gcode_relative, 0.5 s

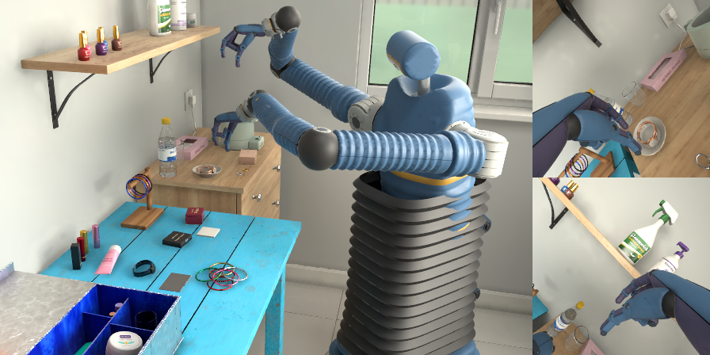R 480 -499 502, 40 -28 -87, 72 -50 49, 24, tips 16 13 144, 15 71 142, 6 34 81, -9 32 70. L 526 -490 199, 16 -23 -96, -54 79 -28, 18, tips 16 -17 145, 15 -63 142, 6 -37 72, -9 -34 63. Camera 1456 1312 838, -49 -79 -35, -85 52 2

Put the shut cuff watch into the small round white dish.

T1 G91 G1 X-0.6 Y-0.1 Z0.1 A0.0 B0.0 C0.0 S25.7
T2 G91 G1 X-16.2 Y22.0 Z35.9 A0.0 B0.0 C0.0 S27.2
T2 M100 (thumb) -1.0 1.1 -0.1
T2 M100 (index) -0.1 -3.6 -0.1
T2 M100 (middle) 0.1 0.3 2.9
T2 M100 (ring) 0.0 2.2 5.4
